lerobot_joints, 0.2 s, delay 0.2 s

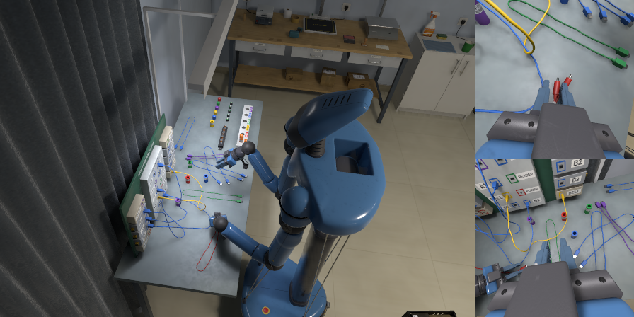R joints 22 -4 143 15 -96 -14, 467 -308 250, 71 0 -70, -1 -100 0, 23. L joints -29 0 95 32 -61 -47, 446 -108 23, 25 -67 -70, -94 -35 0, 23. Torso joints 691. Base. Camera 240 1045 1686, 6 -70 -71, -99 -14 5
{"right_j1.pos": 22.0, "right_j2.pos": -4.1, "right_j3.pos": 143.4, "right_j4.pos": 15.4, "right_j5.pos": -95.9, "right_j6.pos": -13.9, "right_grip.pos": 24, "left_j1.pos": -29.4, "left_j2.pos": 0.0, "left_j3.pos": 94.6, "left_j4.pos": 31.6, "left_j5.pos": -60.8, "left_j6.pos": -47.1, "left_grip.pos": 24, "t1.pos": 690.5, "forward.pos": 0.0, "left.pos": 0.0, "turn_left.pos": 0.0}

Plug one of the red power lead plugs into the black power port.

{"right_j1.pos": 22.1, "right_j2.pos": -4.1, "right_j3.pos": 143.3, "right_j4.pos": 15.5, "right_j5.pos": -95.8, "right_j6.pos": -13.9, "right_grip.pos": 24, "left_j1.pos": -29.9, "left_j2.pos": -0.2, "left_j3.pos": 94.4, "left_j4.pos": 31.1, "left_j5.pos": -60.6, "left_j6.pos": -46.5, "left_grip.pos": 3, "t1.pos": 690.3, "forward.pos": 0.1, "left.pos": 0.0, "turn_left.pos": 0.0}
